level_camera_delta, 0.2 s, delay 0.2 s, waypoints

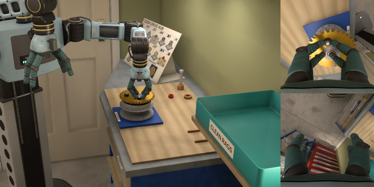R -278 413 1046, 0 100 0, 72 0 69, 112, tips 19 -66 131, 19 66 131, -19 66 131, -19 -66 131. L -1 650 1432, 0 100 7, -100 0 4, 15, tips 19 17 131, 19 -15 131, -19 -13 131, -19 13 131. Base. Camera 785, 0 41 91, 100 0 0

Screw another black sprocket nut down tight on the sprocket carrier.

R500500500 L503503500500526500485t500470484i500540472m500538473r500462473 B500500500
